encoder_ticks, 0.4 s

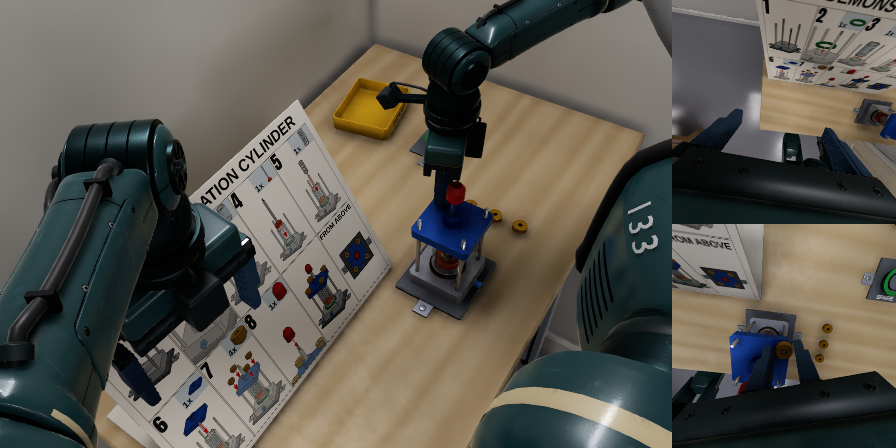R joints 84 45 -95 115 82 -84 46, 398 -156 148, 0 0 -100, 43 -90 0, 28. L joints -32 128 40 117 119 -77 47, 384 262 316, 0 0 -100, 0 -100 0, 110. Torso joints 493. Base. Camera 88 381 794, 46 -47 -76, -76 -64 -6
3002,2557,972,3360,2983,1098,2570,28,1686,3507,2498,3381,3404,1171,2580,110,493,0,0,2048

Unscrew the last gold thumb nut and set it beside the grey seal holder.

2983,2558,993,3361,2972,1084,3183,28,1685,3507,2498,3382,3403,1172,2580,110,494,0,0,2048
